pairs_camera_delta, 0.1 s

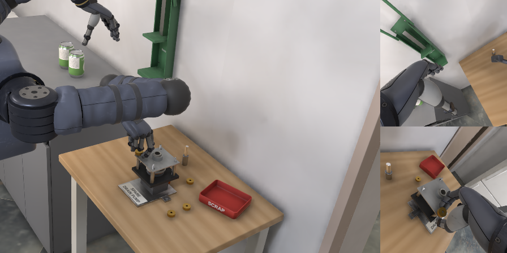R -161 75 1487, -12 86 50, 86 34 -37, 28, tips 15 26 124, 24 68 125, 7 69 126, -10 40 66, -21 39 59. L -289 -283 1535, -12 86 50, -76 24 -61, 96, tips 15 12 123, 21 -106 124, 4 -106 125, -13 -107 122, -28 -104 102. Camera 958, 12 -86 -50

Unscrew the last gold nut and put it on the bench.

R: position x=+1 y=+0 z=-1 rotation rx=-0.5 ry=+0.4 rz=+0.6 grip=-1 thumb thumb_x=+0 thumb_y=+0 thumb_z=+0 index index_x=+0 index_y=-1 index_z=+0 middle middle_x=+0 middle_y=+0 middle_z=+0 ring ring_x=+0 ring_y=+0 ring_z=+0 little little_x=+0 little_y=+0 little_z=+0 | L: position x=+1 y=-1 z=-2
